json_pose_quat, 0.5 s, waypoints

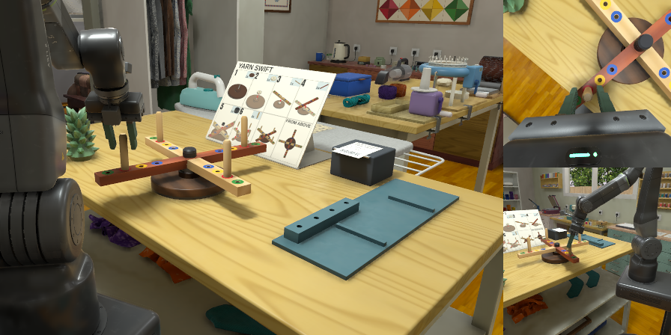R 432 150 1121, 31 14 -94, 41 -91 0, 36. Base. Camera -309 -486 1399, 87 37 -33, 40 -92 2
{"arm": {"position": [0.432, 0.150, 1.121], "rotation": [0.038, -0.964, -0.204, -0.168], "gripper": 0.036}, "base": [0.000, 0.000, 0.000]}

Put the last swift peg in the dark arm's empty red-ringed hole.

{"arm": {"position": [0.418, 0.145, 1.205], "rotation": [0.038, -0.964, -0.204, -0.167]}}
